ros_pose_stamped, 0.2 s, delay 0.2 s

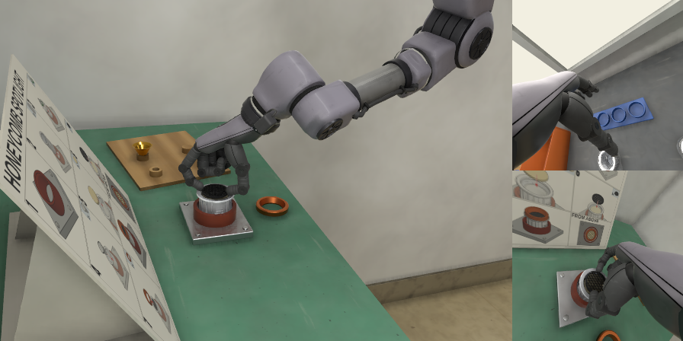R 310 -383 57, 8 7 -99, 61 -79 -1, 23, tips 16 20 109, 23 72 110, 5 44 67, -12 41 60, -27 39 54. L 593 425 256, 0 0 -100, -100 0 0, 96, tips 15 12 123, 26 -105 124, 5 -106 125, -16 -106 122, -40 -102 103. Base. Camera 656 225 437, -52 -74 -43, -83 55 6
right_pose: {position: {x: 0.3099, y: -0.3830, z: 0.0570}, orientation: {x: -0.946, y: -0.320, z: -0.046, w: 0.019}}
right_gripper: {position: 0.0230}
right_thumb: {thumb_x: 0.0158, thumb_y: 0.0199, thumb_z: 0.1089}
right_index: {index_x: 0.0232, index_y: 0.0722, index_z: 0.1098}
right_middle: {middle_x: 0.0050, middle_y: 0.0437, middle_z: 0.0670}
right_ring: {ring_x: -0.0115, ring_y: 0.0411, ring_z: 0.0600}
right_little: {little_x: -0.0274, little_y: 0.0387, little_z: 0.0541}
left_pose: {position: {x: 0.5926, y: 0.4247, z: 0.2557}, orientation: {x: -0.707, y: 0.707, z: 0.000, w: 0.000}}
left_gripper: {position: 0.0960}
left_thumb: {thumb_x: 0.0150, thumb_y: 0.0120, thumb_z: 0.1231}
left_index: {index_x: 0.0259, index_y: -0.1054, index_z: 0.1244}
left_middle: {middle_x: 0.0050, middle_y: -0.1062, middle_z: 0.1253}
left_ring: {ring_x: -0.0161, ring_y: -0.1063, ring_z: 0.1217}
left_little: {little_x: -0.0397, little_y: -0.1020, little_z: 0.1032}
base: {forward: 0.0000, left: 0.0000, turn_left: 0.000}

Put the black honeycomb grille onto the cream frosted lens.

right_pose: {position: {x: 0.3099, y: -0.3830, z: 0.0560}, orientation: {x: -0.946, y: -0.320, z: -0.046, w: 0.018}}
right_gripper: {position: 0.0202}
right_thumb: {thumb_x: 0.0159, thumb_y: 0.0214, thumb_z: 0.1084}
right_index: {index_x: 0.0232, index_y: 0.0707, index_z: 0.1093}
right_middle: {middle_x: 0.0050, middle_y: 0.0437, middle_z: 0.0680}
right_ring: {ring_x: -0.0117, ring_y: 0.0411, ring_z: 0.0601}
right_little: {little_x: -0.0276, little_y: 0.0386, little_z: 0.0534}
base: {forward: 0.0000, left: 0.0002, turn_left: 0.000}
